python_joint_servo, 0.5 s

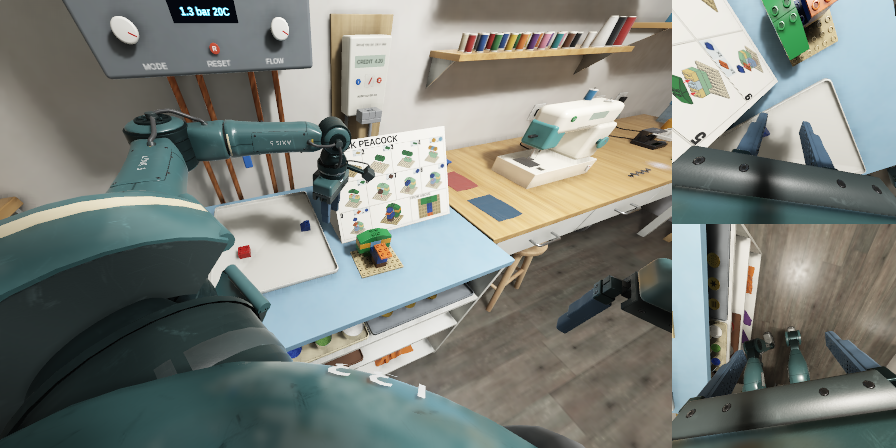R joints 100 41 -87 114 -79 96 -106, 394 -135 1008, 0 0 -100, 0 -100 0, 110. L joints 94 72 -97 104 -92 88 -40, 426 390 918, -1 5 -100, -95 -32 -1, 46. Torso joints 366. Base. Head 43 42. Camera 90 57 1300, 54 51 -67, 68 -73 0
right.servo_j([1.738, 0.713, -1.513, 1.995, -1.386, 1.669, -1.846])
right.gripper.move(0.110)
left.servo_j([1.636, 1.262, -1.698, 1.813, -1.607, 1.542, -0.694])
left.gripper.move(0.046)
torso.move(0.366)
base.move(0.000, 0.000, 0.000)
head.move(0.751, 0.733)

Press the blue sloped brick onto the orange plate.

left.servo_j([1.519, 1.521, -1.683, 1.666, -1.485, 1.244, -0.593])
head.move(0.748, 0.733)
